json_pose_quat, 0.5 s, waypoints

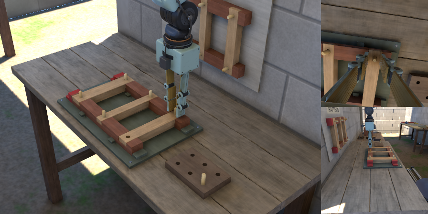R 860 -34 877, 0 0 -100, 0 -100 0, 34. Camera 74 -920 1693, 52 64 -57, 78 -63 0
{"arm": {"position": [0.860, -0.034, 0.877], "rotation": [0.001, -1.000, 0.000, 0.000], "gripper": 0.034}}

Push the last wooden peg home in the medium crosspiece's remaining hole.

{"arm": {"position": [0.850, -0.055, 0.926]}}
